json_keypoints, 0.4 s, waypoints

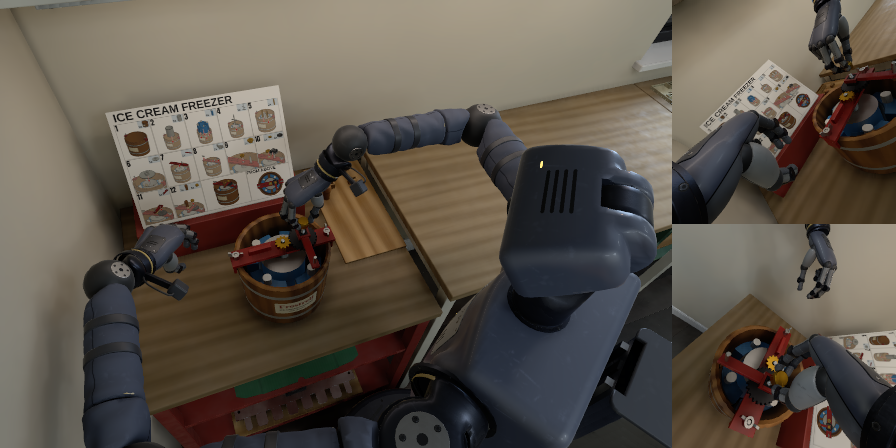R 529 -68 279, 0 0 -100, 48 87 0, 18, tips 15 29 124, 24 62 126, 7 63 125, -10 43 56, -22 42 51. L 635 177 296, 14 -31 -94, -41 85 -34, 31, tips 14 -24 124, 24 -70 125, 6 -70 125, -10 -40 66, -21 -39 60. Base. Camera 101 396 1063, 36 -51 -78, -76 -64 6
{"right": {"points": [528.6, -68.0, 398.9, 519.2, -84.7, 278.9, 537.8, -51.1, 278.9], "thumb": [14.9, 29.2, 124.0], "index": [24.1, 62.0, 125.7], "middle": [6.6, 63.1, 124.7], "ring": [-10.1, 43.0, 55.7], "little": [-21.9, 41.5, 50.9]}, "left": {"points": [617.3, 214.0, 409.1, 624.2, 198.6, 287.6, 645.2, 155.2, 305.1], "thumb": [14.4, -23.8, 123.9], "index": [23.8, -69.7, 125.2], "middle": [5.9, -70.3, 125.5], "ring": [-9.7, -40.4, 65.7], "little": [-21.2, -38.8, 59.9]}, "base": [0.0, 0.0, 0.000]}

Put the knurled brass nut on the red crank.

{"right": {"points": [528.2, -68.3, 379.7, 522.6, -78.4, 259.7, 534.2, -57.6, 259.8], "thumb": [17.9, 50.3, 116.9], "index": [21.9, 50.9, 121.5], "middle": [6.2, 54.9, 121.6], "ring": [-10.2, 43.3, 55.4], "little": [-21.5, 41.5, 50.9]}, "left": {"points": [617.4, 213.6, 409.1, 624.2, 198.3, 287.6, 645.3, 154.8, 305.1], "thumb": [14.5, -23.7, 123.9], "index": [23.9, -69.8, 125.1], "middle": [5.9, -70.4, 125.5], "little": [-20.9, -38.7, 59.9]}}
